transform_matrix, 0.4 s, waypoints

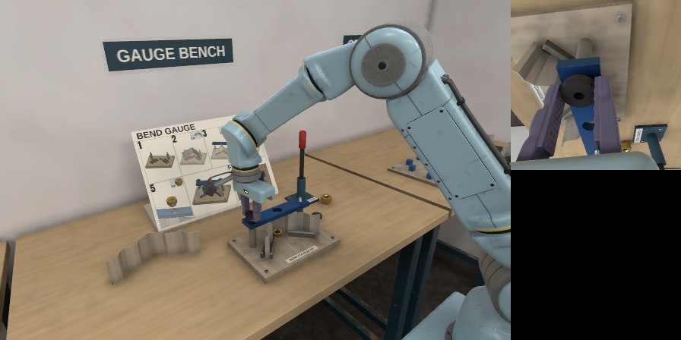R 540 215 115, 0 0 -100, 99 12 0, 29. Camera -10 550 492, 77 -51 -39, -56 -83 -3
matrix: -0.116 0.993 -0.001 0.540 0.993 0.116 0.003 0.215 0.003 0.000 -1.000 0.115; gripper: 0.029

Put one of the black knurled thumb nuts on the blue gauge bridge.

matrix: 0.726 0.687 -0.004 0.535 0.687 -0.726 0.003 0.203 -0.001 -0.004 -1.000 0.113; gripper: 0.000
